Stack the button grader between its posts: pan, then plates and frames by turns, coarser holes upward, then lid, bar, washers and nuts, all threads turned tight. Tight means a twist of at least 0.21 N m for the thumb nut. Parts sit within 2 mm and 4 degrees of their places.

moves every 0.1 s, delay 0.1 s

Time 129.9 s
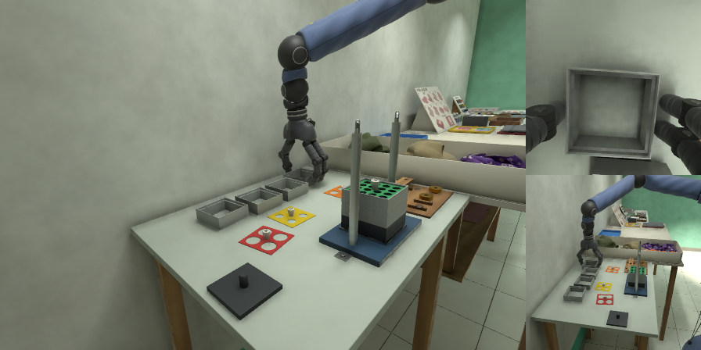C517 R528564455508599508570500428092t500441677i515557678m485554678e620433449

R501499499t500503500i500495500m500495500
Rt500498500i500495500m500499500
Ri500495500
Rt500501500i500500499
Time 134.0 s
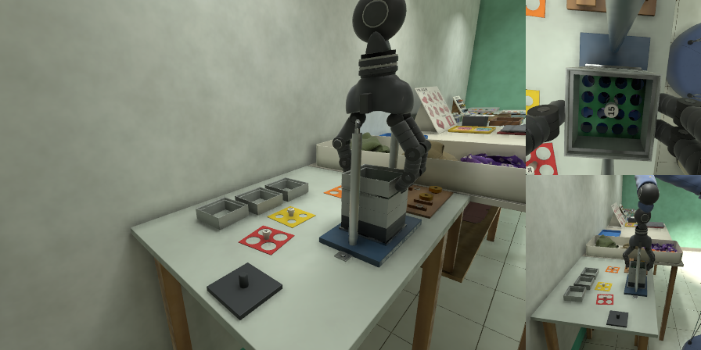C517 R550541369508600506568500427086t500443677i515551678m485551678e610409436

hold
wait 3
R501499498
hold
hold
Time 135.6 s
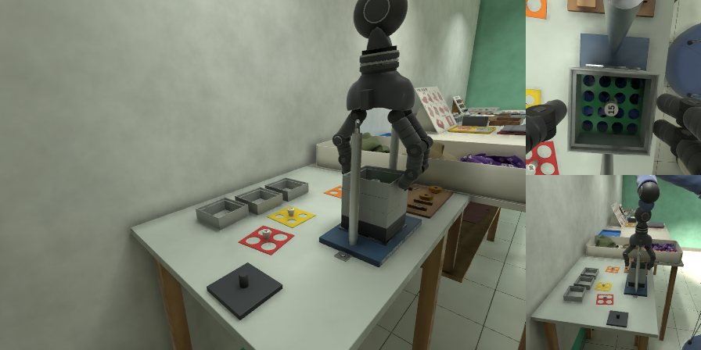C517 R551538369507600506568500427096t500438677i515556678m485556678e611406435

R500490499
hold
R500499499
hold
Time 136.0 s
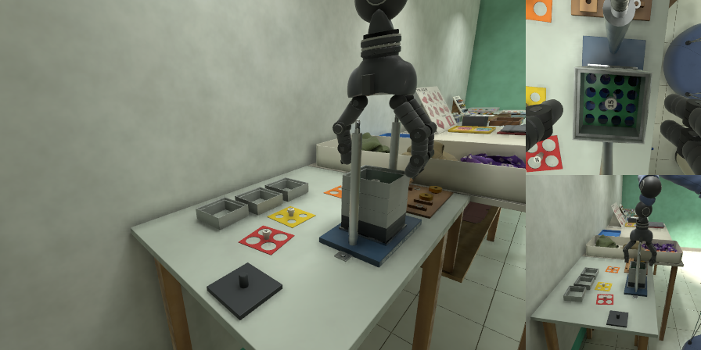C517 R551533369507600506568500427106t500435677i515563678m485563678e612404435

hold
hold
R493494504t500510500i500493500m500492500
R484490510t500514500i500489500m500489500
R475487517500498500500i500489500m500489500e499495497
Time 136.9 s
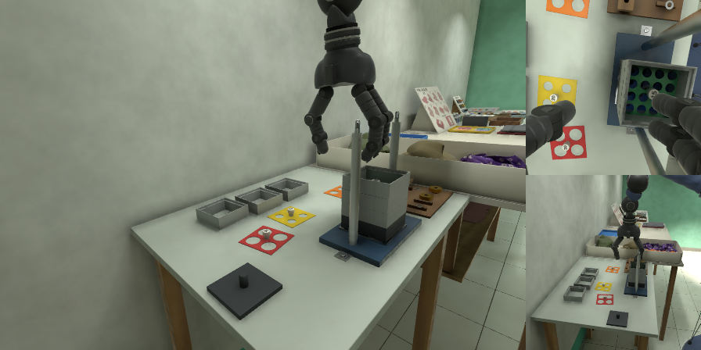C517 R536528379507600505572499431077t500449677i515548678m485547678e611402434

R468523525497487502500t500512500i500488500m500488500e488518501
R472532520498487503500t500512500i500487500m500487500e487522502
R477538517498488503500t500512500i500489500m500489500e487528503
R481538513498488502500t500513500i500494500m500494500e489539508
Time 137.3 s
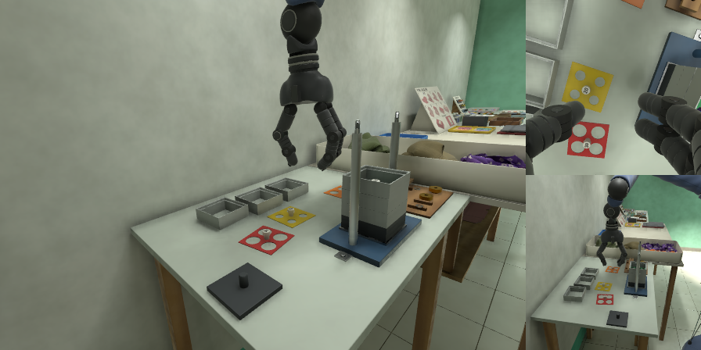C517 R519540391505600501586497448047t500462677i515531679m485531678e605411433

R485536510498489502500t500503499i500497499m500498499e491539508
R490528507499494502500t500505499i500495499m500495499
R494517503500498501500i500498499m500498499
R497507500t500506499i500497499m500496499
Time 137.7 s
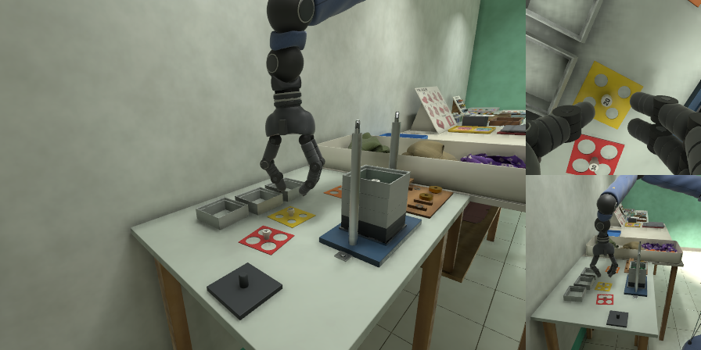C517 R513553395504600499591496459035t500469676i515526678m485526678e602421435

Rt500508498i500496499m500496499
Rt500500501i500500501m500500501
Rt500498501i500502501m500503501
R501499499t500501501i500498501m500498501
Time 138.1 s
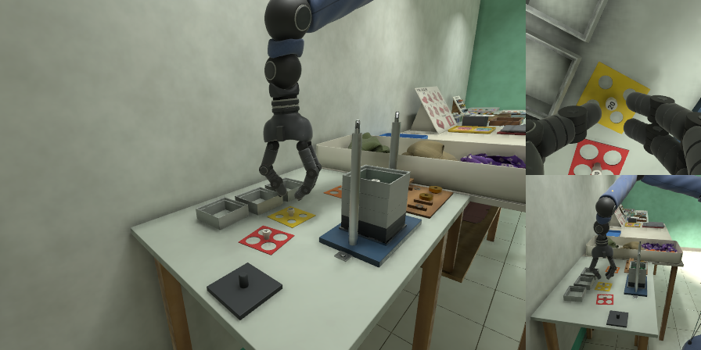C517 R512556395503600499591496460024t500476675i515522677m485522677e601422435

R501504499t500504500i500495500m500496500
R500510500m500495500
R500514500t500504500i500495500m500495500
R500516499t500504500i500495500m500495500
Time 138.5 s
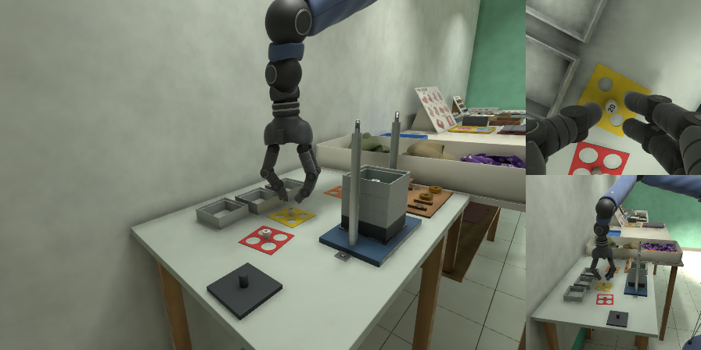C517 R512558396503600499591496460020t500477676i515520678m485520678e600424435

R501515499t500504500i500495500m500495500
R501510499t500504500i500495500m500495500
R501505499t500504500i500495500m500495500
Rt500504500i500495500m500495500
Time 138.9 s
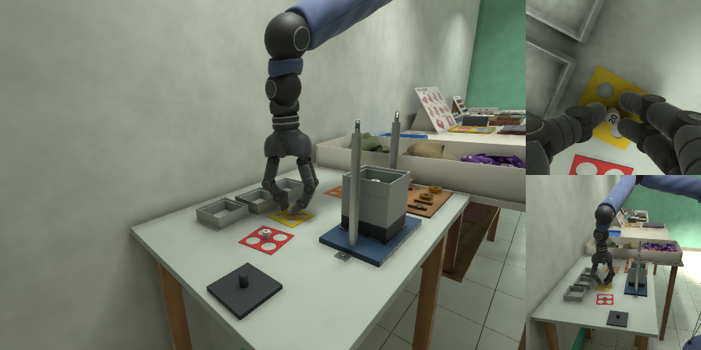C517 R512565396503600499591496460010t500482676i515514678m485515678e599428435

Rt500499500i500495500m500500499
R501500499t500501500i500499500m500498499
Rt500503499i500500499m500497499
hold
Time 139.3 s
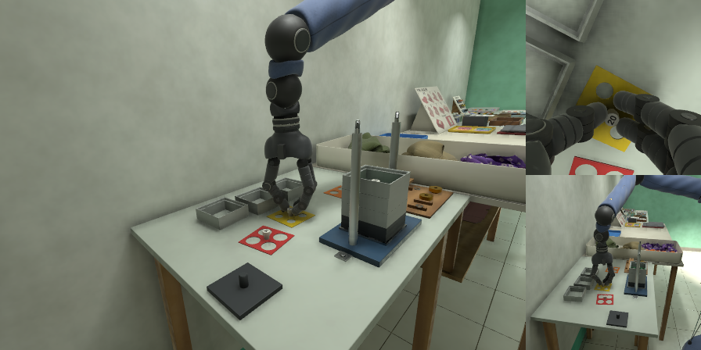C517 R512565396503600499591497460007t500482677i515509678m485514678e599429435

hold
R501489498
R502478498
R508467494e509484502
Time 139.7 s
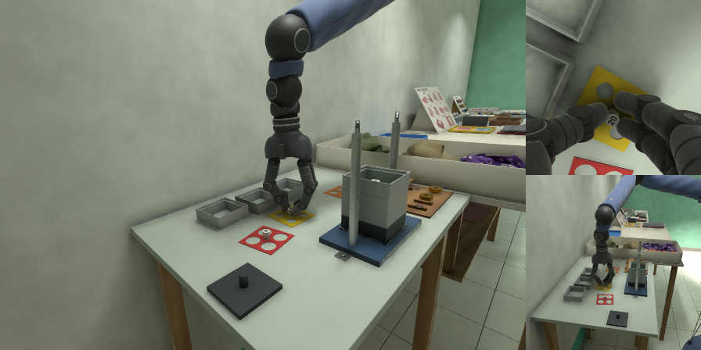C517 R512564396503600499591496460007t500483677i515510677m485515679e599428435

R514460490e514478503
R518457487500499500500e517477504
R521457486e518478504
R522458485e518480504
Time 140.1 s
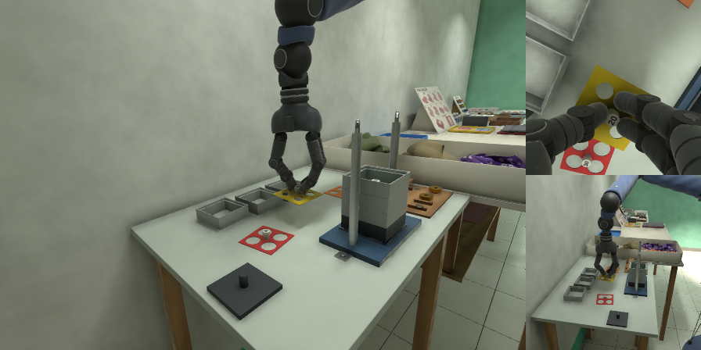C517 R518548393503600499592497460007t500483677i515510677m485515679e606418437

R523458485e519481504
R525462482500499499500e518482503
R529467479e518484503
R534481475e517491505
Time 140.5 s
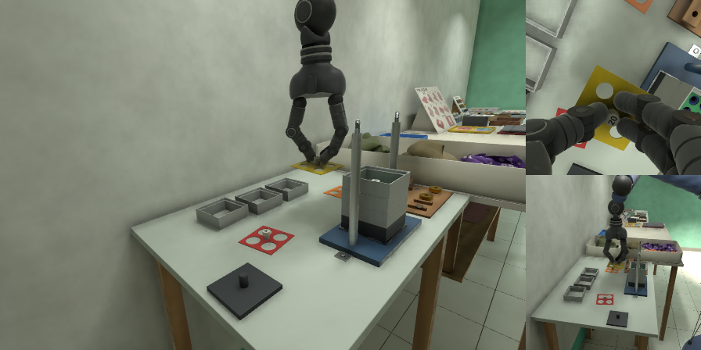C517 R528531387502600499592498461007t500483677i515510677m485515679e615408439

R537493472e514497506
R536502473e510502506
R532506476
R524508481
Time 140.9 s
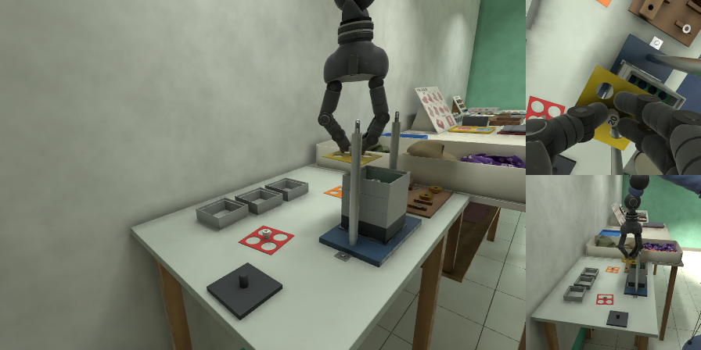C517 R544526376502600499592498461007t500483677i515510677m485515679e622405441

R515506487
R507502493
hold
hold
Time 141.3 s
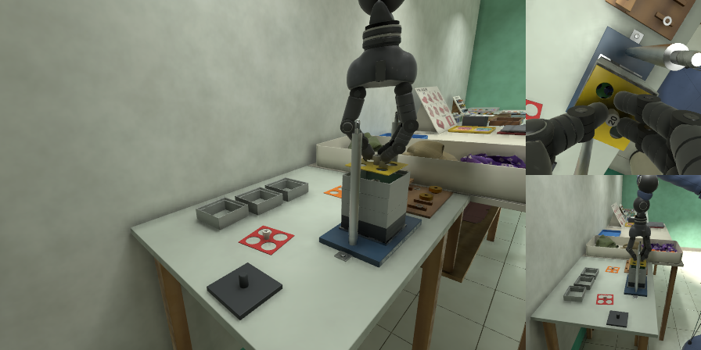C517 R551529371503600499592497461007t500483677i515510677m485515679e622407443

R501505499500499500500
R500512499500498500500
R500513499
R500509498
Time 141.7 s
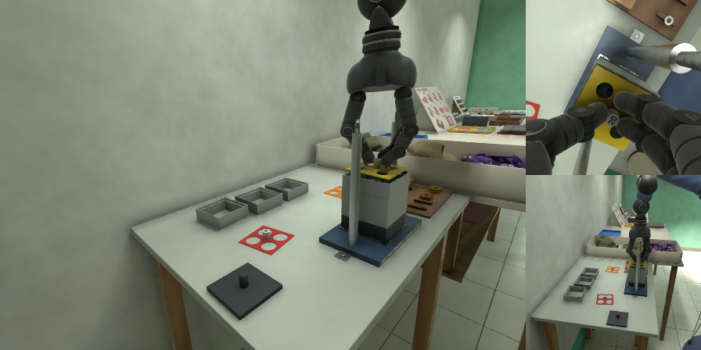C517 R551532371503600499593497463007t500483677i515510677m485515679e621409443

R501504498
hold
hold
hold
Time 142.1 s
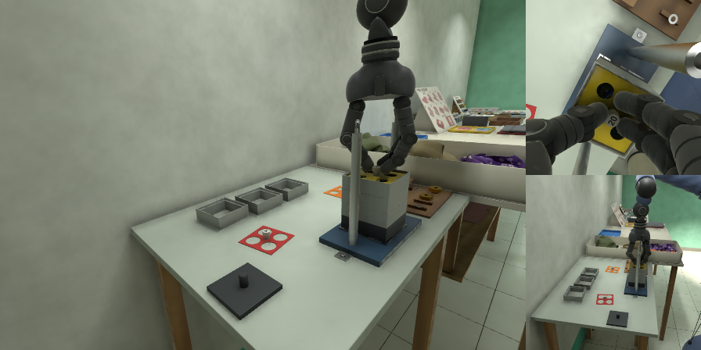C517 R551535371503600499593497463007t500483677i515510677m485514679e621411443

R500499499
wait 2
R500500499
hold
R501499499
hold
Rt500502499m500497499
Rt500501500m500499500
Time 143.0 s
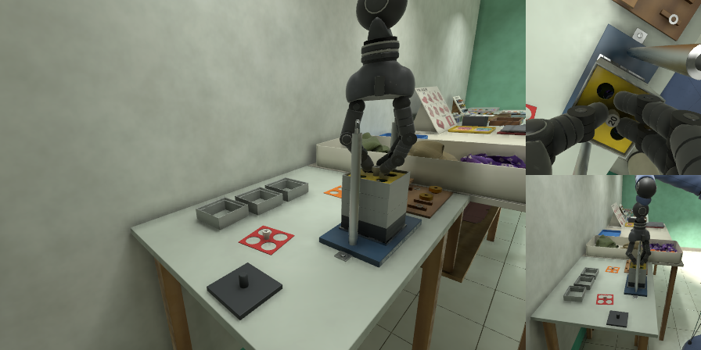C517 R551535371503600499593497463007t500483677i515510677m485515679e621411443

R500500499t500499500i500501500m500501500
Rt500498500i500503500m500502500
R501498498t500496500i500504500m500503500e501498500
R501489498t500495500i500505500m500504500
